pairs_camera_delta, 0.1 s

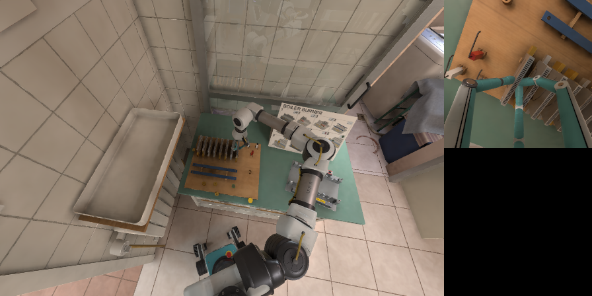R 98 0 1061, 0 50 87, -99 -14 9, 6, tips 0 -12 199, 5 6 197, -5 6 197. Base. Camera 991, 0 -50 -87

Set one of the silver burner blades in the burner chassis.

position x=+0 y=-2 z=-3 grip=+2 thumb thumb_x=+0 thumb_y=+19 thumb_z=-8 index index_x=-14 index_y=-13 index_z=-7 middle middle_x=+13 middle_y=-13 middle_z=-7 | base forward=+0 left=+0 turn_left=+0.0
